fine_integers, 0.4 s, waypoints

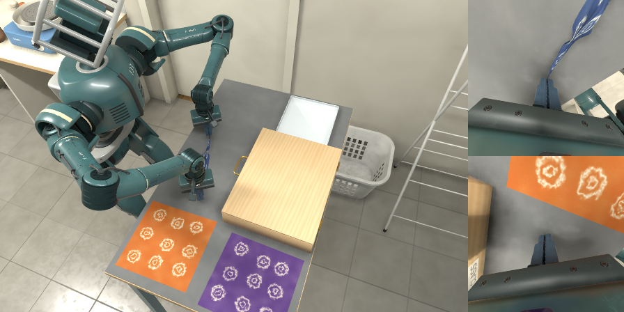R 421 -131 23, 0 -1 -100, -82 -58 1, 2. L 322 154 21, -1 2 -100, -81 -58 0, 2. Base. Camera 827 -661 1091, -27 55 -79, 92 38 -5
42146,-13099,2303,27780,-14421,72,181,32157,15450,2149,-27810,14311,299,173,0,0,0

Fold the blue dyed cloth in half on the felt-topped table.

42095,-12882,2303,27795,-14405,79,284,32284,15296,2150,-27808,14320,282,165,9,1,0
